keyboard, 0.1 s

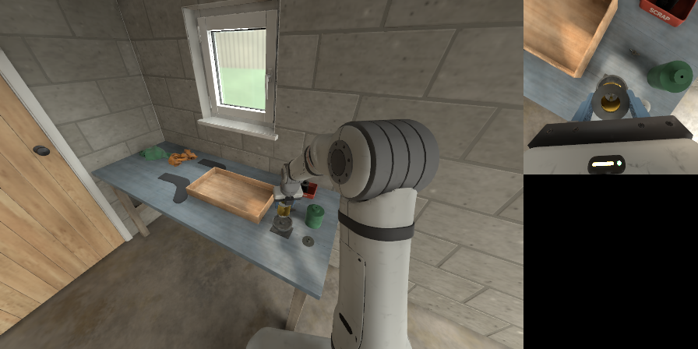R 99 554 554, -4 96 28, 99 0 13, 57. Base. Camera 727, 0 58 82, 100 0 0

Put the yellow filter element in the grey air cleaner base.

> f13 x10
